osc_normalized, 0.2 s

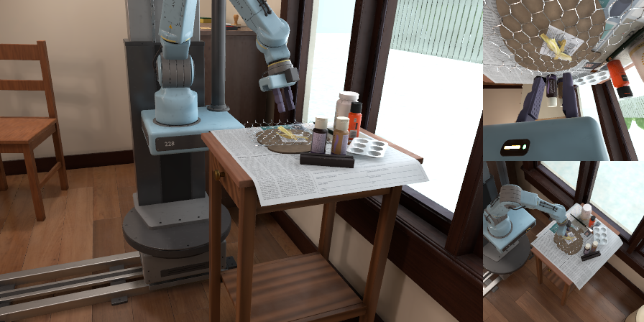R 432 248 577, 35 17 -92, -45 89 0, 30. Base. Camera 1361 -223 833, -87 31 -38, 33 94 3

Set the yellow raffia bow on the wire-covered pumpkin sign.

[-0.069, -0.034, 0.171, 0.000, 0.000, 0.000, 0.15, 0.000, 0.000, 0.000]
